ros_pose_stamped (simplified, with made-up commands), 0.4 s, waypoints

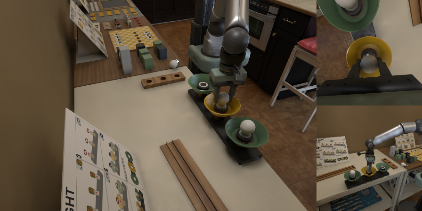R 551 -263 933, 0 0 -100, -21 -98 0, 43. Base. Camera 1055 -656 1424, -73 21 -65, 30 95 -3
pose: {position: {x: 0.5514, y: -0.2631, z: 0.9334}, orientation: {x: 0.994, y: -0.105, z: 0.002, w: 0.000}}
gripper: {position: 0.0433}
base: {forward: 0.0000, left: 0.0000, turn_left: 0.000}

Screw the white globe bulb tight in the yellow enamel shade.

pose: {position: {x: 0.5514, y: -0.2631, z: 0.9334}, orientation: {x: 0.993, y: -0.118, z: 0.002, w: 0.000}}
gripper: {position: 0.0543}
base: {forward: -0.0002, left: 0.0000, turn_left: 0.000}
